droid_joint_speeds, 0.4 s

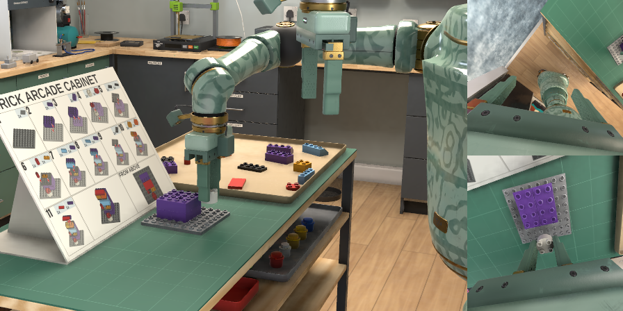R joints 100 26 -99 81 -118 97 58, 559 -135 63, 0 0 -100, -54 -84 0, 30. L joints 142 44 -110 104 160 -116 94, 446 217 306, 0 0 -100, 0 -100 0, 110. Torso joints 289. Base. Camera 725 1259 499, -15 -96 -25, -99 15 1

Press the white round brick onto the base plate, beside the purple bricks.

[-0.14, -0.02, -0.02, -0.05, -0.05, -0.13, 0.04, 1.00, 0.00, 0.00, 0.00, 0.00, 0.00, 0.00, 0.00, 0.00, 0.000, 0.000, 0.000, 0.000]
